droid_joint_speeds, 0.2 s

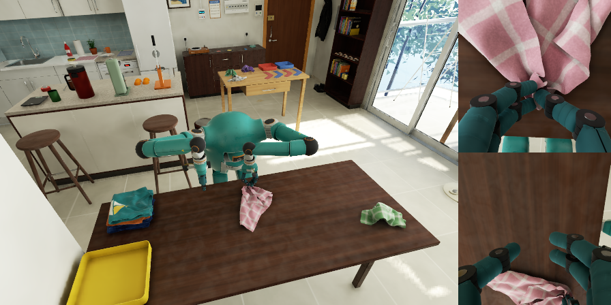R joints 128 86 -66 118 114 -102 -115, 430 -231 172, 0 0 -100, -100 0 0, 33, tips 0 -25 145, 12 25 147, -12 25 147. L joints 125 48 -76 133 -85 87 23, 337 33 36, 5 1 -100, 1 -100 -1, 0, tips 0 9 145, 12 -5 146, -12 -4 146. Torso joints 314. Base. Camera 1296 -240 959, -81 14 -58, 20 98 -5

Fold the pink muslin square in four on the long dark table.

[0.00, 0.00, 0.00, 0.00, 0.00, 0.00, 0.00, 0.73, 0.000, 0.000, 0.000, 0.000, 0.000, 0.000, 0.000, 0.000, 0.000, 0.01, 0.00, 0.02, 0.00, 0.02, 0.01, 0.00, 0.75, 0.000, 0.116, 0.009, 0.000, -0.111, 0.004, 0.000, -0.106, 0.004, 0.000, 0.000, 0.000, 0.00]
